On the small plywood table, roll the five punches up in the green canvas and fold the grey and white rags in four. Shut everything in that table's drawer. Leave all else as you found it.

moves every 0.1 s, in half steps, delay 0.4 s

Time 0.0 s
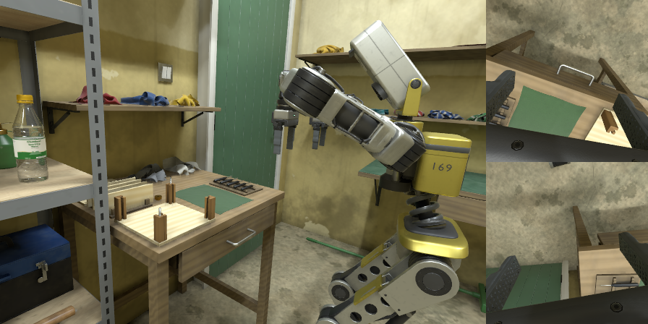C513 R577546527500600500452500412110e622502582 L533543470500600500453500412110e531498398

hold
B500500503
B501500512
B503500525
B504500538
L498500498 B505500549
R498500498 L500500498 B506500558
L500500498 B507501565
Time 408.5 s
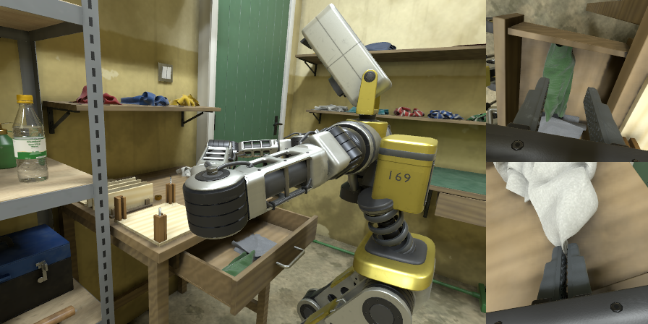C513 R464595565454574550574500567004e561546533 L485589419501600506424497564040e489540344

R495462489502494500500 L484460505509522509500
R493464487500494502500 L484460505509522509500
R493464485500494502500 L484460505509520509500
R495464486502494502500 L482460504509520509500
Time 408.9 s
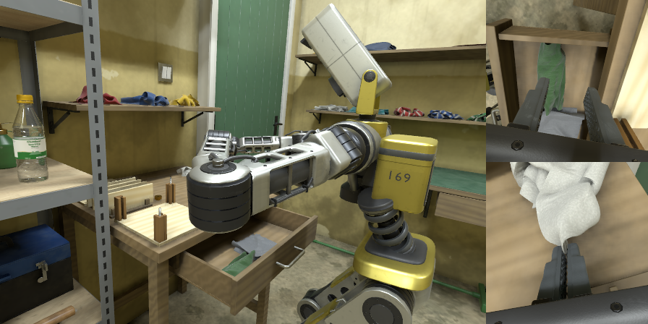C513 R464589563452573549571500570004e562543534 L482582419496599512432489572040e491536341

R495466486502494500500 L482462504509520509500
R495466486502494500500 L484462505511520511500
R493466483502494502500 L485466507511520511500
R493468483502496504500 L487470509509520511500
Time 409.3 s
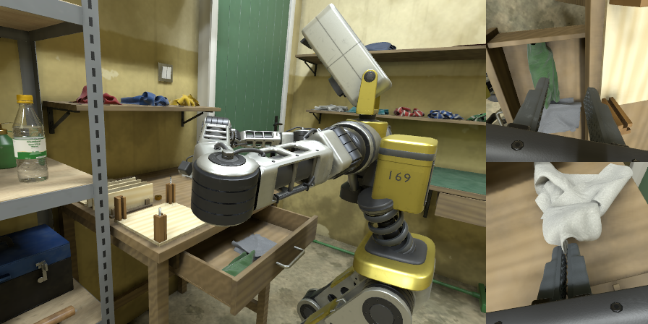C513 R462581560449572547568500574004e562540536 L477573420492597521447478582040e492532339

R494468481502496504500 L487476511507518513500
R494466481504496504500e502478504 L487480511507518517500
R494466481504496504500e504478504 L489484513507518517500
R494468479504494504500e500488502 L491486513507516517500
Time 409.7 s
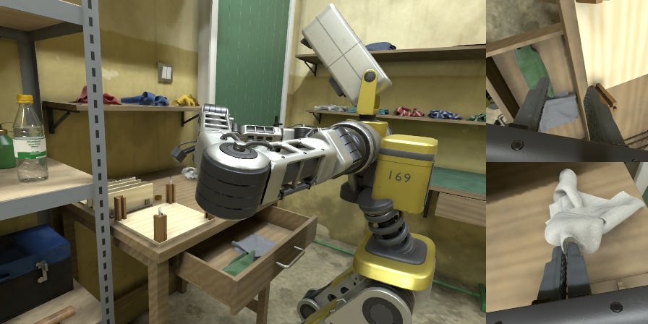C513 R461574557446571546565500576004e563537537 L475566422488595528460469586040e495529337

R494470479504494504500 L491488515507516517500
R494468479504496504500 L493488515507516517500
R494468479502496504500 L493490513507516517500
R492466477502494504500 L491488513509518517500
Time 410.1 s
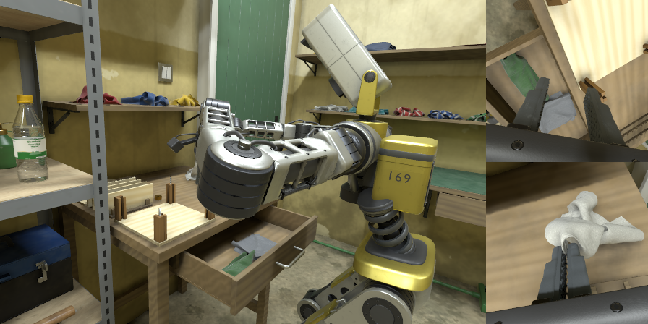C513 R460567553442568546563500578004e563534537 L472562424481592535476461589040e495528336

R494468479504496504500 L493486515507518517500
R494470477504496504500 L493486515507516517500
R494468477504496504500 L491486515507516517500
R494466479504494504500 L493488513507516517500
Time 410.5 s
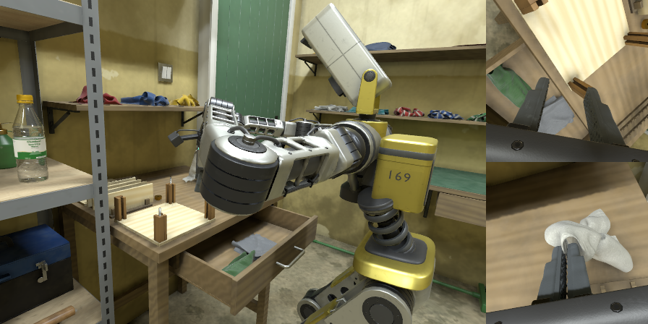C513 R459560548439565545560501580004e563531537 L470560427474587542493455589040e497526335

R494468479 L493488515509518517500
R494468479502496504500 L493486515509518517500
R494466479504494504500 L493486513507516517500
R496468482504494504500 L495486516507516517500
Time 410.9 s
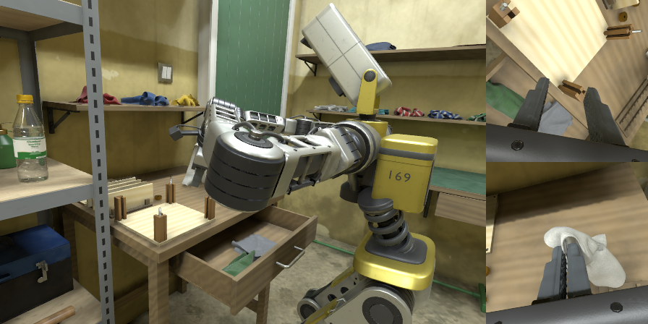C513 R457553543435562545557500582004e562529537 L469557431469581550510451587040e498525334

R498468482504496504500 L493488515507516517500
R498466482504496504500 L493488513507516517500
R498466482502496504500 L493486513507518517500
R498466482 L495486516507518517500
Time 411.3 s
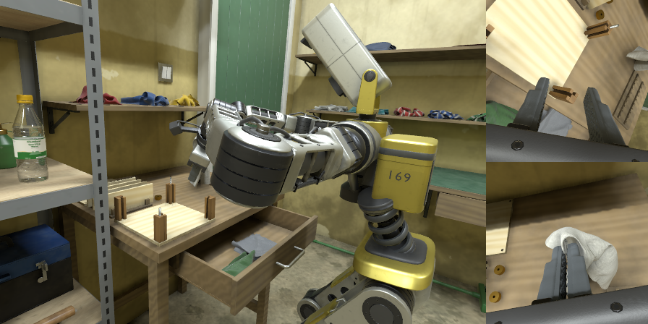C513 R456546539432559543554500584004e562526536 L467554434467574558527449581040e500523332

R497466484502498502500 L495486516507516517500
R499464484504496504500 L495488514507516517500
R501466484 L495488514509516517500
R501466486502498502500 L497490516509516517500
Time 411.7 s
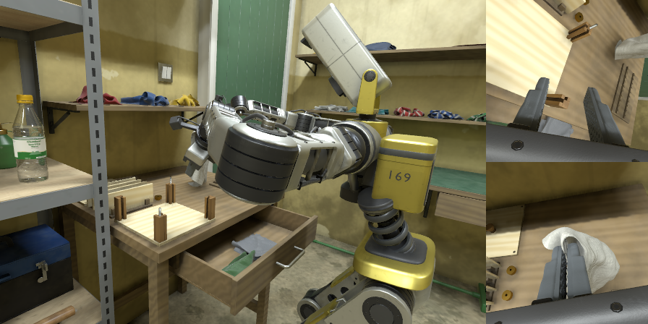C513 R456539535429556542552501586004e561523536 L466551437466567566544449574040e502522331

R501464484502498504500 L499494516509516517500
R503464484502498504500 L501496516509516517500
R503464486502496502500 L503496516510514517500
R501464486502496502500 L503498516512514517500
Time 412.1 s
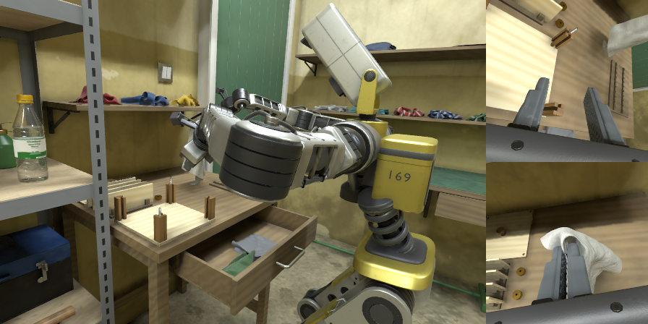C513 R456531532427554542550500587004e560520535 L465549440466559573558452566040e503521331

R501466486502498504500 L505502516512514517500
R501466484502498504500 L505502516512514517500
R503464484502498504500 L507502517512514517500
R505466484502498502500 L505502514513514515500
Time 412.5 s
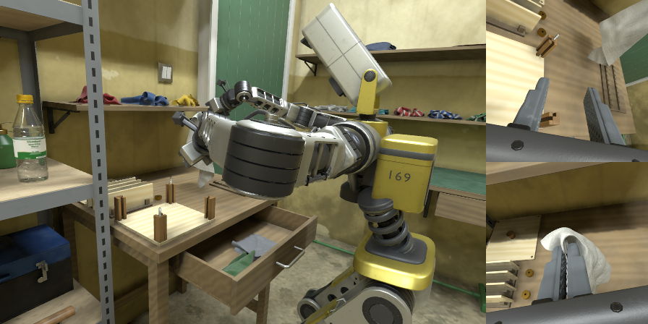C513 R456523529425552541548500588004e560517534 L465548444468549581571456555040e504520330

R508470483502496502500 L507502515513514515500
R510474483502496504500 L507500517512512517500
R512476483 L507500517512512517500
R514478483502498502500 L507502515511514515500
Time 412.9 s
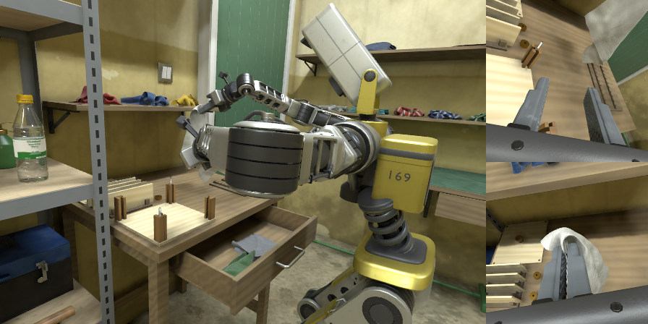C513 R457516525423549541547500588004e560513533 L466548447471537588582461543040e503520330

R511484485 L505504511509512513500e491514505
R511492491500500498500e504488500 L503500508507508509500e494516503
R509494491e502486500 L501500506505506509500e494516501
R509492491 L501502506505506509500
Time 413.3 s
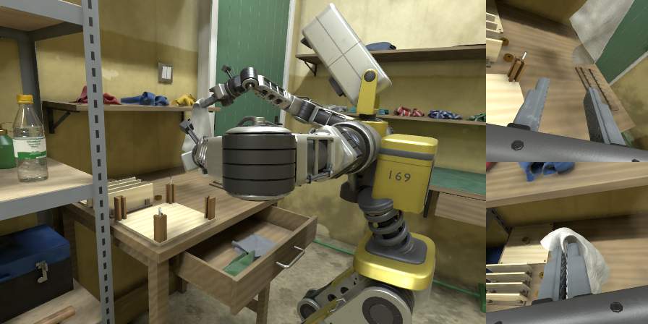C513 R460511521421547539545500589004e561511533 L467549451476526594590469531040e502522331

R509494493 L501500506505508507500
R509496493498500498500e504496502 L504500504503508506500
R509496491e502490504 L504500504505510507500
R511492491 L505504507507510509500
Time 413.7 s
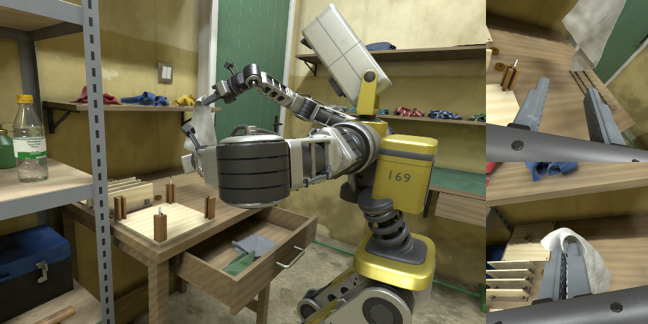C513 R462509519421548539545500589004e562509533 L468549453479520596593473526040e500525332

R509502493 L505512511507510509500
R511498493 L505508512507510511500
R517494488498500498500 L505504511509510513500
R521496486 L505502511509510513500
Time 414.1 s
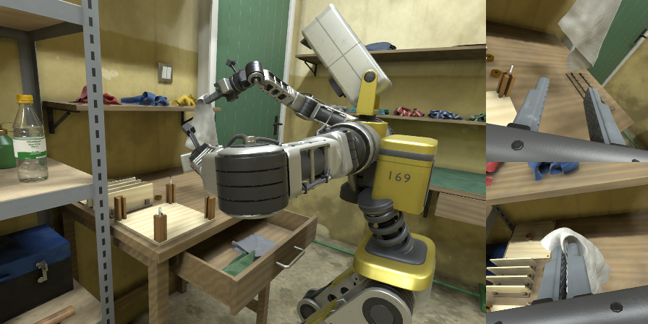C513 R464508517422549539545500589004e562508533 L469548453482517597595476522040e500528332

R522496482498500498500 L505502511511510513500
R526496480498500496500 L507502513511512515500
R528496478 L505502512512512517500
R526498480 L507502513511510515500
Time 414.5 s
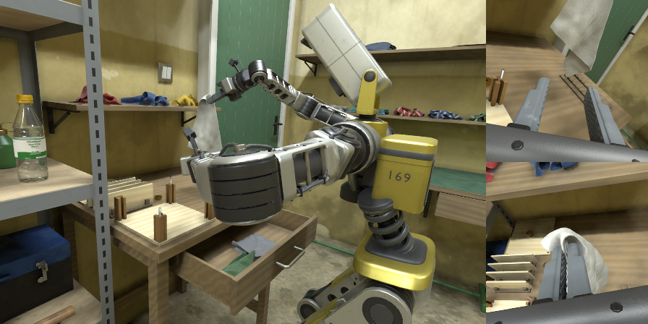C513 R467507515422550539545500589004e563507534 L469549456488510599598483513040e498530334

R522498484498500498500 L505502511509510513500
R517498488 L503500508507508511500
R513498489500500498500 L503502506505506509500
R511498493500500498500 L504502504503504506500
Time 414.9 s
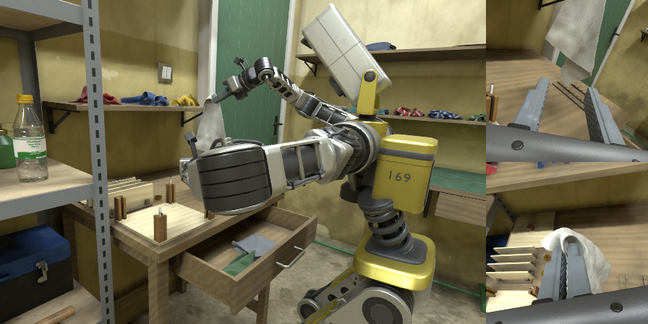C513 R473506511423551538545500589004e564506534 L471550458496501600600493504040e494528337

R507498495 L504502502502504504500
L502500502
hold
hold
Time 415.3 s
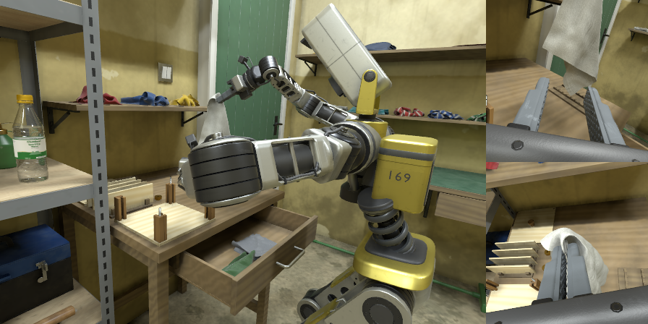C513 R476506508424552538545500589004e565505534 L472550460501497600600500499040e491528340

hold
hold
hold
hold
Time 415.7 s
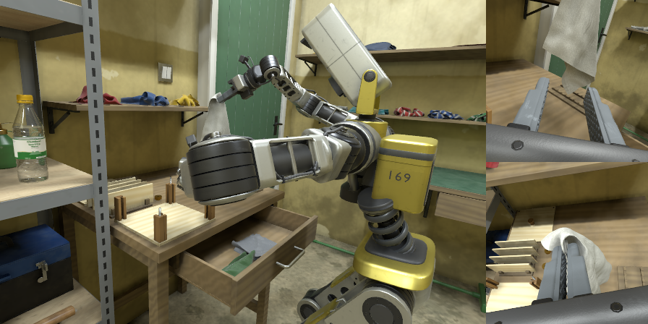C513 R476506508424553538545500589004e565505534 L472550460502497600600500498040e491528340

hold
hold
hold
hold
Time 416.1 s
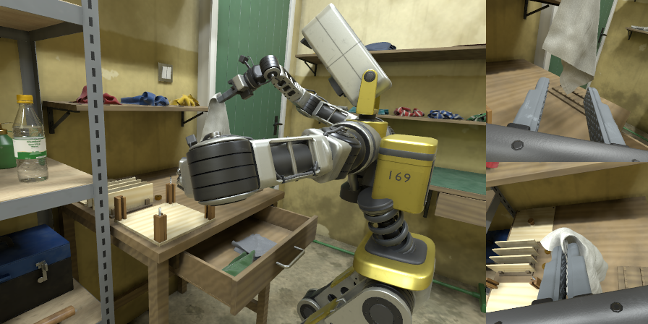C513 R476506508424553538545500589004e565505534 L472550460502497600600500498040e491528340

hold
hold
hold
hold
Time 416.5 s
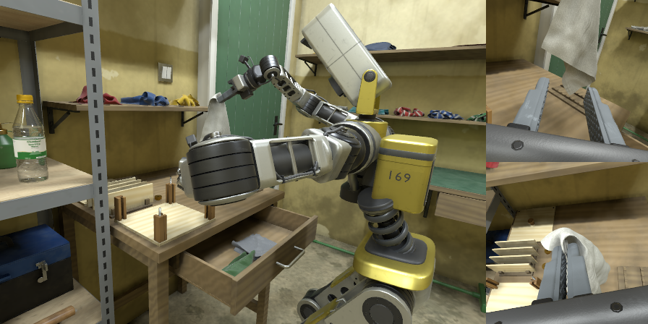C513 R476506508424553538545500589004e565505534 L472550460502497600600500498040e491528340

hold
hold
hold
hold
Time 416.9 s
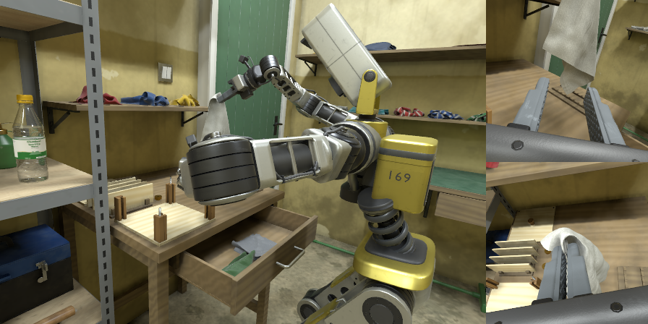C513 R476506508424553538545500589004e565505534 L472550460502497600600500498040e491528340

hold
hold
hold
hold
